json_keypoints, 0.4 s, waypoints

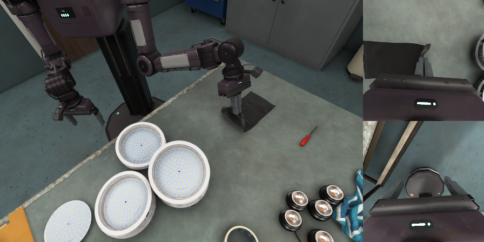R 396 -16 774, 0 0 -100, 0 -100 0, 110. L 405 580 838, 40 15 -90, 63 -76 15, 2. Camera 877 455 1402, -60 -10 -79, -5 99 -9
{"right": {"points": [396.1, -15.4, 894.4, 395.8, 49.4, 774.2, 395.9, -80.6, 774.5]}, "left": {"points": [356.0, 561.5, 946.5, 411.5, 571.7, 840.0, 397.6, 588.4, 836.7]}}

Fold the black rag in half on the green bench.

{"right": {"points": [396.1, -15.1, 894.3, 395.8, 49.7, 774.1, 395.9, -80.3, 774.4]}, "left": {"points": [349.2, 570.0, 953.4, 406.7, 577.4, 847.6, 391.1, 596.1, 843.3]}}
